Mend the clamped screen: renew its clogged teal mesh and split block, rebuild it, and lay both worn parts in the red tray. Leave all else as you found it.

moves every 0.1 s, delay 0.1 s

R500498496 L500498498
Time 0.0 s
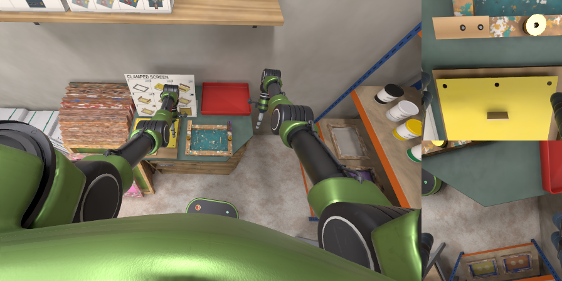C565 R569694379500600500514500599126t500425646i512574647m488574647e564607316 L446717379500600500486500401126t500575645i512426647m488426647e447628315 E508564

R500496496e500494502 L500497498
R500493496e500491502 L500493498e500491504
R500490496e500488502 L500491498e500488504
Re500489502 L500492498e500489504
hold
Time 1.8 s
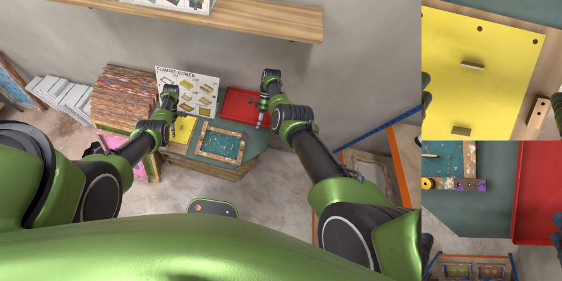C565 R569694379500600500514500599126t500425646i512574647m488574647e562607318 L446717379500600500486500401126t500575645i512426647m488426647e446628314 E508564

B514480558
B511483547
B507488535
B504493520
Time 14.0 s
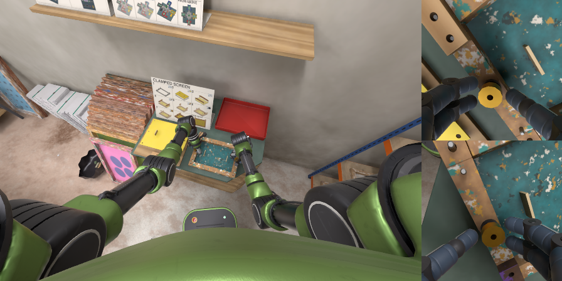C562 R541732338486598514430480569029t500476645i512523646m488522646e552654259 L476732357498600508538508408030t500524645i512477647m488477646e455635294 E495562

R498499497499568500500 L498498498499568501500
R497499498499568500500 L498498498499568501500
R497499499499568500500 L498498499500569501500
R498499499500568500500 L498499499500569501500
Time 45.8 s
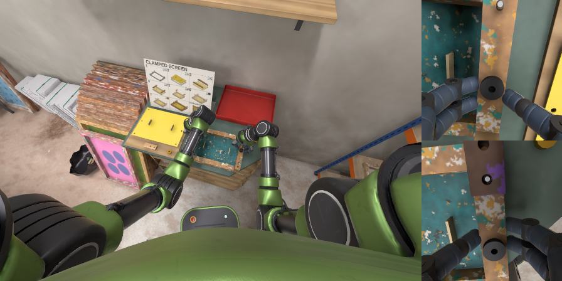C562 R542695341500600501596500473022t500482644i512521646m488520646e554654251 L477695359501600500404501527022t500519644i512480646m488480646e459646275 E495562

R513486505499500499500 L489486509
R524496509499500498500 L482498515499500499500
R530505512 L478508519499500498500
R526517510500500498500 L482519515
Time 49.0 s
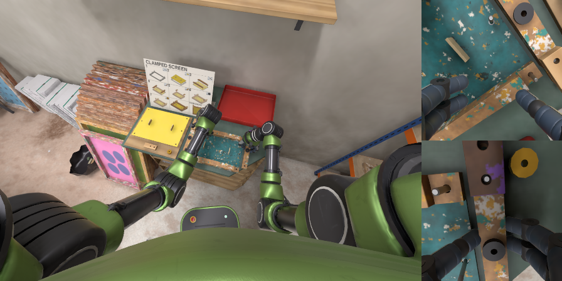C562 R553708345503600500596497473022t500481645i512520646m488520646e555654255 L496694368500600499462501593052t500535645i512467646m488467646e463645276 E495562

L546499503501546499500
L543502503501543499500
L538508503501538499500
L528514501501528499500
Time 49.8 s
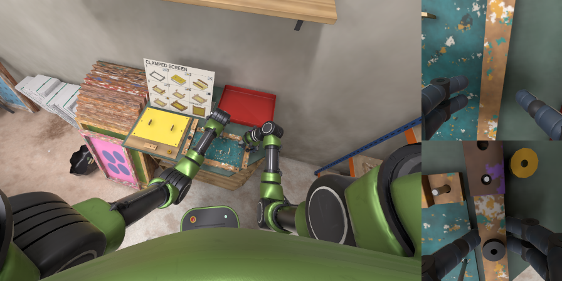C562 R553708345503600500596497473022t500481645i512520646m488520646e555654255 L515701370500600500527500596052t500535645i512466646m488467646e467642278 E495562

hold
hold
L499507499t500496500i500504500m500504500
L500514499t500488500i500512500m500511500
L500517499m500511500
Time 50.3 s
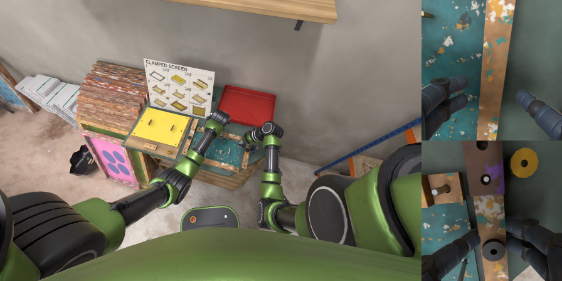C562 R553708345503600500596497473022t500481645i512520646m488520646e555654255 L515703370500600500527500596049t500534645i512468646m488468646e467642279 E495562

L500513499t500488500i500512500m500511500
L499507499i500507500
Lt500494498i500505499m500504499
Lt500486494i500511496m500510497
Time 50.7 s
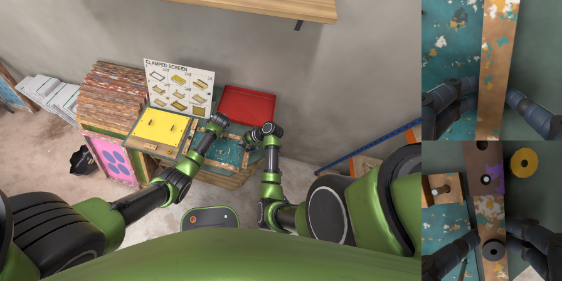C562 R553708345503600500596497473022t500481645i512520646m488520646e555654255 L515707370500600500527500596026t500522646i512479647m488479646e467642279 E495562

L499499499t500477489i500518493m500517494
L499493499t500476489i500519492m500518493
L500486499i500520492m500519493
L500477499
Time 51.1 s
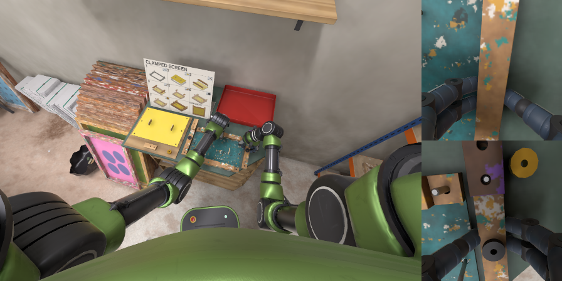C562 R553708345503600500596497473022t500481645i512520646m488520646e555654255 L515706370500600500527500596022t500519644i512480646m488480646e467642279 E495562

L499473499
L499471499
L499473500
L501479506
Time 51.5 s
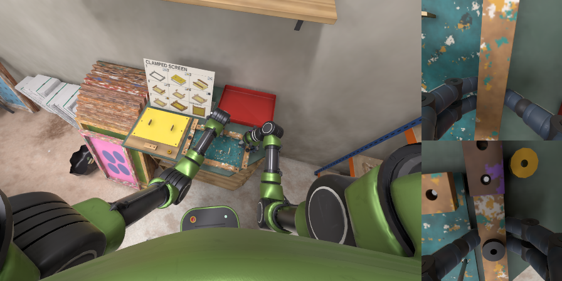C562 R553708345503600500596497473022t500481645i512520646m488520646e555654255 L515697370500600500527500596022t500519644i512480646m488480646e467642278 E495562

L504486515499500500500
L507496526498500501500
L509505534
Rt500520492 L507516528
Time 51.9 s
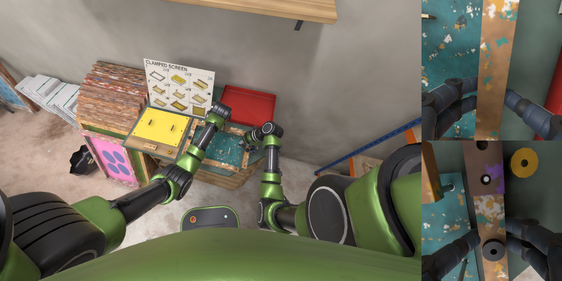C562 R553708345503600500596497473022t500481645i512520646m488520646e555654255 L517694376500600498527502596022t500519644i512480646m488480646e470637286 E495562

L504525516499500500500
L501530505
L500530500
L499525499
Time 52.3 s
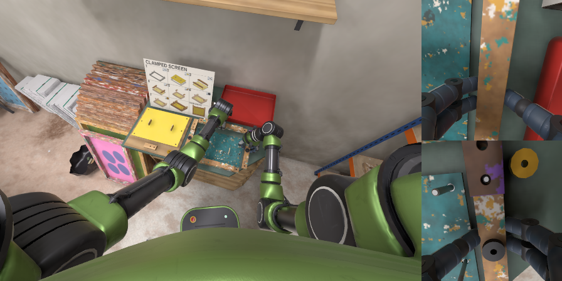C562 R553708345503600500596497473022t500481645i512520646m488520646e555654255 L519702382499600497527503596022t500519644i512480646m488480646e473632292 E495562

L499518499
L499510499
hold
Lt500478491
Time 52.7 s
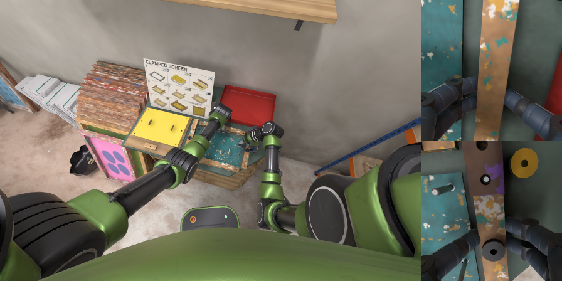C562 R553708345503600500596497473022t500481645i512520646m488520646e555654255 L519709382499600497527503596022t500519644i512480646m488480646e474631293 E495562

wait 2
Rt500510497i500490497m500490497 Lt500489496i500511497m500510497
R499499499t500499500i500499500m500499500 L499499499t500500499i500500501m500500501
R499498499t500499500i500501500m500501500 L499498499t500501500i500498500m500498500
R499497499t500498500i500503500m500503500 L499496499t500502500i500497500m500497500
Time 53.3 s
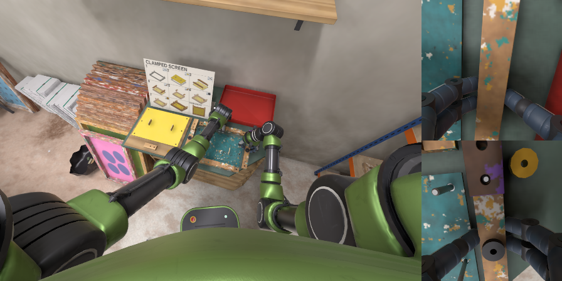C562 R553708345503600500596497473025t500479645i512521646m488521646e555654255 L519708382499600497527503596025t500521644i512479647m488479646e474631293 E495562

R499494499t500497500i500504500m500504500 L499489499t500503500i500496499m500496499
R499490499t500491500i500508500m500508500 L499480499t500509501i500491500m500492500
R499485499t500487500i500511500m500511500 L499469498t500512501i500489500m500490500
R499480499 L498464493
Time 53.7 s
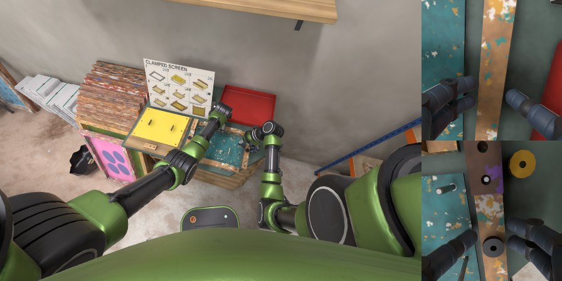C562 R553704345503600500596497473044t500469645i512530646m488530647e555654255 L518701382499600497527503596044t500530645i512470646m488470646e473632291 E495562

R500477500t500494500 L494469476m500494500
R500476501 L488479457501500500500t500503500
R502478508500501500500 L483490439
R505481517 L479495429
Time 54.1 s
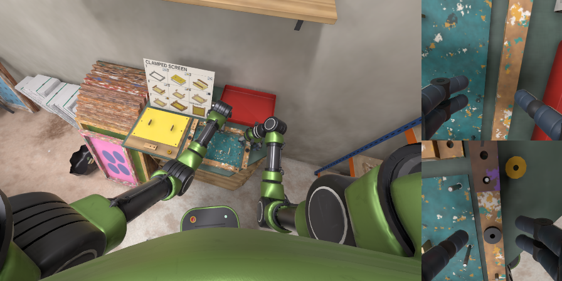C562 R553697346503600500596498473051t500465645i512534646m488534646e555654257 L516695371500600499527501596051t500534645i512466646m488466646e467642279 E495562

R508487528500502501500 L478498425500500500500m500500501
R510493535 L478500423500500500500
R510498536500501501500 L478501424500500500500
R509501534500501501500 L479502425500500500500
